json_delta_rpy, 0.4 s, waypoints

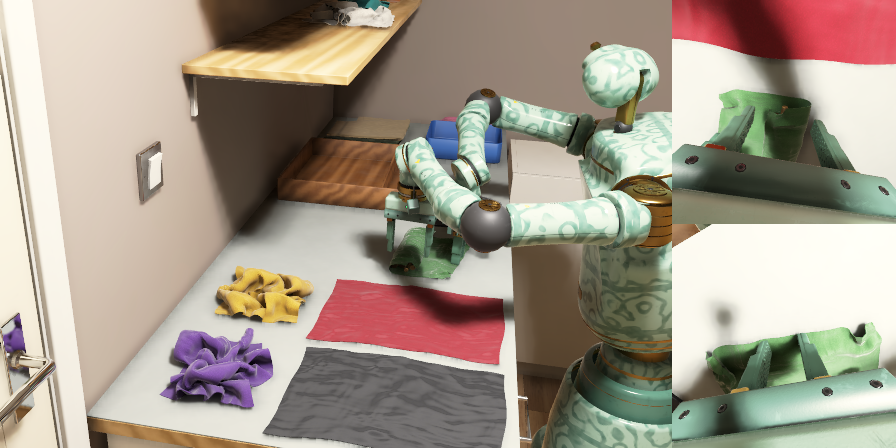R 450 20 15, 5 -1 -100, 17 98 0, 35. L 559 110 63, 0 1 -100, 99 -14 0, 72. Base. Camera 466 1579 740, 16 -91 -39, -98 -19 3

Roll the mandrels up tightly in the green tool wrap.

{"right": {"position": {"x": 0.3, "y": -0.1, "z": -5.0}, "rotation": {"roll": 0.0, "pitch": -0.1, "yaw": 0.0}}, "left": {"position": {"x": -0.2, "y": 0.1, "z": 0.3}}, "base": {"forward": -0.1, "left": 0.0, "turn_left": 0.0}}
